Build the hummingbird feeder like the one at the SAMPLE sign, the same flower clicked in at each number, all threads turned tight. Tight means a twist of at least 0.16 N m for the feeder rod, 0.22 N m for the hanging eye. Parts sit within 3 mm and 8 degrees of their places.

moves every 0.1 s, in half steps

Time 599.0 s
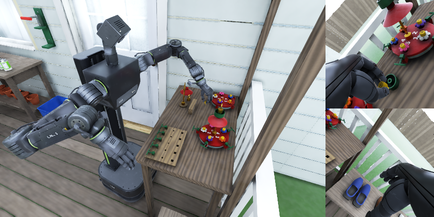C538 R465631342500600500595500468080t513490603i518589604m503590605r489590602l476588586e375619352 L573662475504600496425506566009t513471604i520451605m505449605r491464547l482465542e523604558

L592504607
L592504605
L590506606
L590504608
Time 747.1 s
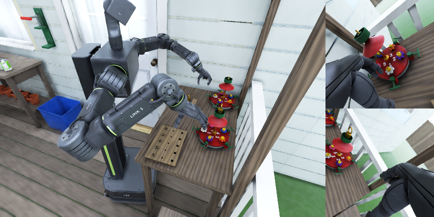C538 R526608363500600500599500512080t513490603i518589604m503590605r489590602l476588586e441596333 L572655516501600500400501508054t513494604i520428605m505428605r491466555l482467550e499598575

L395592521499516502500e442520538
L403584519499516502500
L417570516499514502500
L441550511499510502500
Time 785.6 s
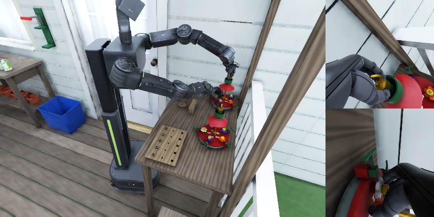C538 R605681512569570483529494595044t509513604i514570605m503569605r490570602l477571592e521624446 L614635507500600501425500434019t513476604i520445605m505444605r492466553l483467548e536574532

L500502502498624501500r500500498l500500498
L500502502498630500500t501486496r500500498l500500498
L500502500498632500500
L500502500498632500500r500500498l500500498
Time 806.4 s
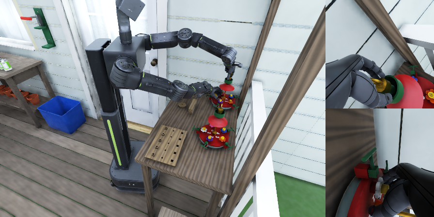C538 R605681512569570483530494595044t508513604i514570605m503569605r490570602l477571592e521625446 L614636507500600500441500419029t513482605i520441606m506439606r492466555l482467550e537579530

L500500500500494500500t500495500i500507500m500506500
L500500502500494500500t500496500i500505500m500506500
L500500502500494500500t500499500i500502500m500501500
L500500500500494500500t500493499i499504499m500501499e499504481
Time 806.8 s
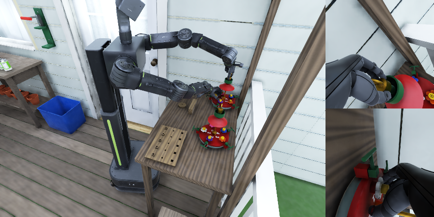C538 R605681512569570483530494595044t508513604i514570605m503569605r490570602l477571592e521625446 L615636507500600500444500417022t513479605i520445606m506444606r492466555l482467550e537579528

Lt501487497i499506498m500504498r500500498l500500498e499502481
Lt501484495i499508497m499506497l501500498
L500502502500512500500r500500497
L500502502500534500500t502484495i499510497m500507498l501500498
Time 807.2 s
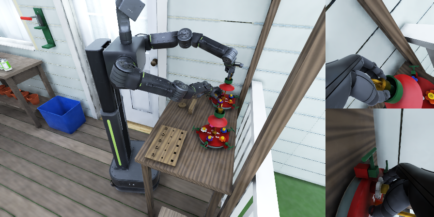C538 R605681512569570483529494595044t508513604i514570605m503569605r490570602l477571592e521625446 L615636507500600500442500419019t512477604i520446605m505445604r492466553l483467548e536579527

L499504504500570500500r500500498
L500504502500602502500r500500498l500500498e495478616
L500502502500624502500m500505498r500500498l500500498
L500502502498632500500
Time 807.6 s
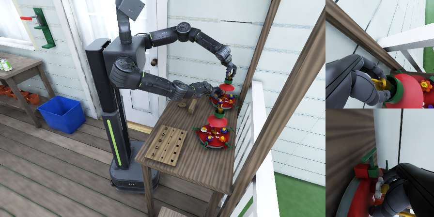C538 R605681512569570483530495595044t508513604i514570605m503569605r490570602l477571592e521625446 L615636507499600500405499468018t513477604i521446605m506446604r492466550l483467545e536574544

L498502500498632500500r499500498l500500498
L498502500498632500500
L500502500498630500500
L502502500497628497500
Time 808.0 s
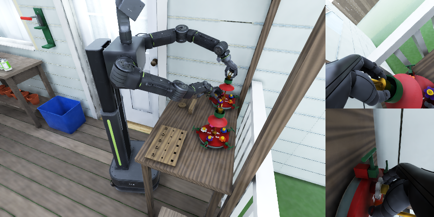C538 R605681512569570483530495595045t508512604i514570605m503569605r490570602l477571592e521625446 L614636507499600501412498547018t512477604i521446605m506445604r492467549l482467544e534581560

L501502502497622497500m499506498r500499499l500499499
L502500500498616500500
L500502500496592499500
L497502497496554501500
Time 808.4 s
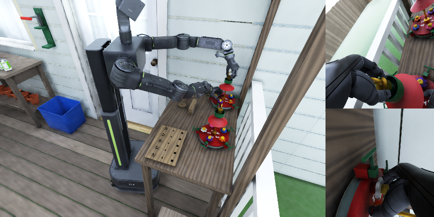C538 R605681512569570483530494595045t508512604i514570605m503569605r490570602l477571592e521625446 L615636508500600500458500591018t514476604i521446606m505446604r492466548l482466543e536591552

hold
L498502500500506500500m500504499r500499499l500499500
L498502500t500489497i498508498m501502500
hold
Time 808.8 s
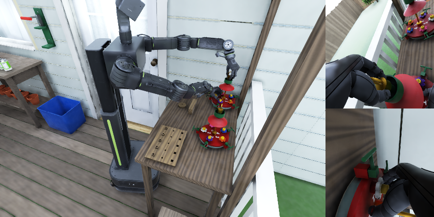C538 R605681512569570483530495595045t509512604i514570605m503569605r490570602l477571592e521625446 L615636508500600500463500593018t513477604i521445606m505446605r492465547l482465543e537592549

Lr500499500
Lt500488497m500503499
L498500500500492500500t500494499i499504499m500502500
Re498502508 L498500500500476500500t501500500i501500500m499500500r500501500e493490533
L500498500500448500500t500501500i500499500m500499500
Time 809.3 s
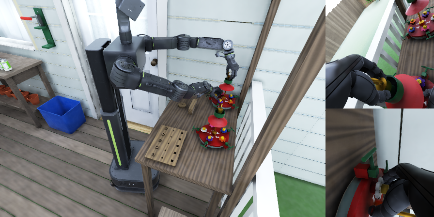C538 R605681512569570483530494595045t509512604i514570605m503569605r490570602l477571592e521625446 L615636508500600500458500591020t513478605i521445606m505445605r492465547l482465543e537592551

L500500500500414500500t500501500i500498500m500498500
L498500500500388500500t500501500i499498500m500498500
L497500497498378500500t501502500i500497500m500497500e488424515
L497498495498374500500t500507500i499491499m500493500r500500502l500501502
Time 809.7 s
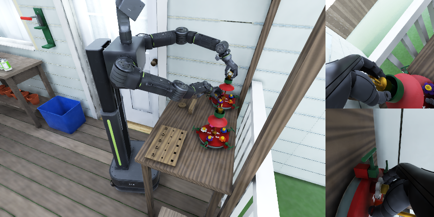C538 R605681512569570482530495595045t509512604i514570605m503569605r490570602l477571592e521625446 L614636508499600501413499550024t513479605i520442606m505443605r492465547l482465543e534582561

L499498498498374500500t500506500i500493500r500501503l501502503
L500498498500372498500i500496500r500501506l501501505e510460420
L502498499500372498500l500501504
L502496499502372499500i500501500
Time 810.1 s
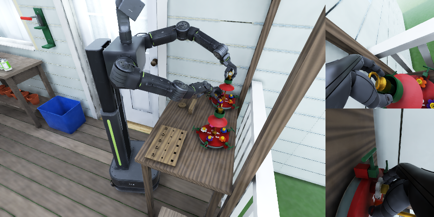C538 R605681512569570483530495595045t508512604i514570605m503569605r490570602l477571592e521625446 L614636508499600499403499474036t513485605i520435606m505437605r492466553l482467548e535574549

L500498498502372500500r500500502
L499500498502394500500l501500501
L495502495502436500500
L495502497r500500501e499512456
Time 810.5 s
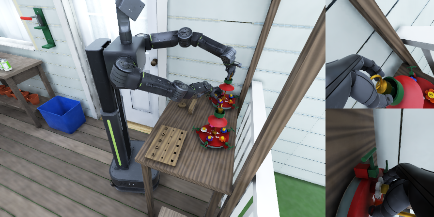C538 R605681512569570483530494595045t508513604i514570605m503569605r490570602l477571592e521625446 L615636508500600500439500421036t513485605i520436606m505437605r492467555l482467549e537579531

Ll500500501e498502483
hold
hold
L500500500500498500500t500494500i500506500m500506500
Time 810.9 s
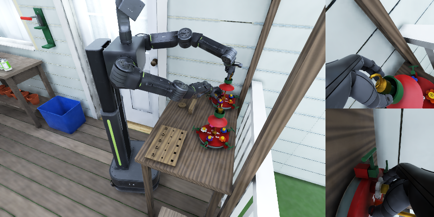C538 R605681512569570483530494595044t509513604i514570605m503569605r490570602l477571592e521625446 L615636508500600500441500419036t513485605i520436606m505437605r492467555l482467550e537579529

L500500502500496500500t500489500m500510500
L500500502500496500500t500495500i500507500m500505500
L500500502500494500500t500495500i500506500m500505500
L500500500500494500500t500497499i499503499m500501499e498504483
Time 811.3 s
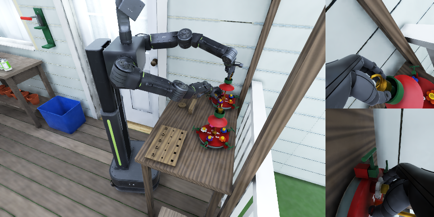C538 R605681512569570483530494595044t508513604i514570605m503569605r490570602l477571592e521625446 L615636508500600500444500417021t513479605i520445606m505445606r492467555l482467550e537580528

L500502500500494500500t500492498i499503499m500503499r500499498l500500498e497502481
L500500500500496500500t501491498r500500497e498502483
L500500500t501491498i500504499m500504499l501500498e498504491
L500502502500512500500t501491497m500504498r500500498l501500498e500488508
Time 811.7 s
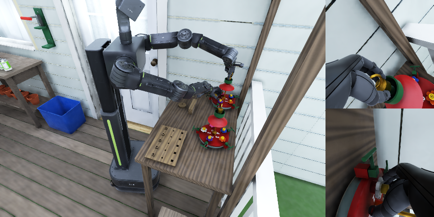C538 R605681512569570483530494595044t508513604i514570605m503569605r490570602l477571592e521625446 L615636507500600500445500416020t512477604i520445605m505445605r492466553l483467548e536579526

L500504502500534500500t501488497i499506498m500506498r500500498
L499504504500570502500r500500498l500500498e499466582
L500502502500602502500t501487497r500500498l500500498
L500502502498624500500t501485496i499506499m500506498r500500498
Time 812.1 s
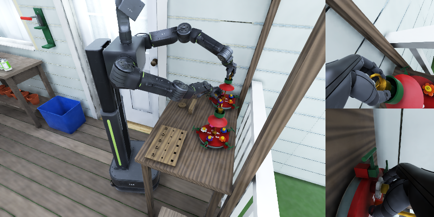C538 R605681512569570483530494595044t509513604i514571605m503569605r490570602l477571592e521625446 L615636508499600501414500449019t513477604i520446605m505446605r492466550l482467546e536574538

L498502500498632500500t501484495r500500498l500500498
L498502500498632500500i499507498l500499498
L500502500498632500500t500485496r499499498
L500502500498630500500
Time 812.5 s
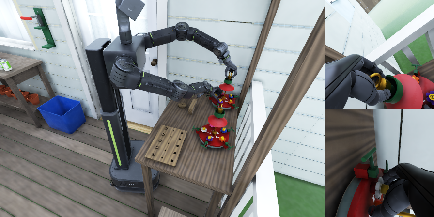C538 R605681512569570483530494595045t509512604i514570605m503569605r490570602l477571592e521625446 L614636508499600501404498529018t514476604i520445605m505446605r492466548l482466544e534576557

L501502502498628500500
L501502502498622500500
L501502502496616499500
L500502500496592499500t498486496m500507498r500499499l500499499
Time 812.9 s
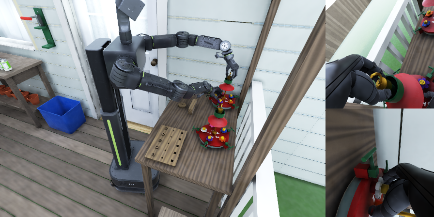C538 R605681512569570483530494595045t508512604i514570605m503569605r490570602l477571592e521625446 L615636508500600501449499586018t515476604i520444605m505446605r491466548l482466543e535589556

L498502500496554499500
hold
hold
L498502500t497486496r500499500
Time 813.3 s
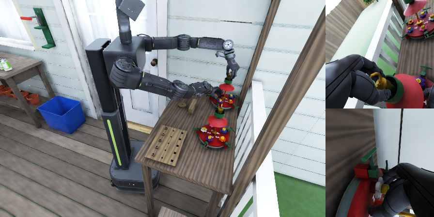C538 R605681512569570483530494595044t509513604i514570605m503569605r490570602l477571592e521625446 L615636508500600500463500593018t515476604i520445605m505446605r491465547l482465543e537592549

hold
L498500500500492500500t498493498i500504499m500503499
L498500500500476500500t501500500i500499500m500501500r500501500
L500498502500448500500t501501500m500499500e487476557
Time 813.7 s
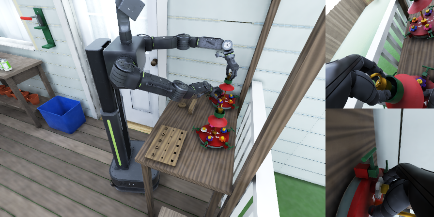C538 R605681512569570483530494595044t509513604i514570605m503569605r490570602l477571592e521625446 L615636508500600500454500589021t514478605i520444605m505445605r492465547l482465543e537591551

L500498502500414500500t501501500i500498500m500498500
L498500500498390501500t501501500i500498500m500497500
L495500497498378500500t500502500i500497500m500497500
L497500495498374500500t500507500i500493500m500493500r500500502l500501502e495420470
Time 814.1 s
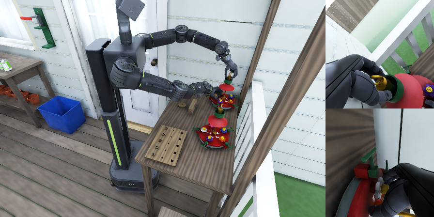C538 R605681512569570483530495595045t509512604i514570605m503569605r490570602l477571592e521625446 L614636508499600501409499541026t514480605i520441605m505442605r492465547l482465543e534581560

L499500496498374500500t499506500r500501505l500502504
L502498499500372498500t499504500i500497500r500501504l500501503
L502496499500372498500m500498500l501501505e517498409
L502496499502372499500t499501500r500499503
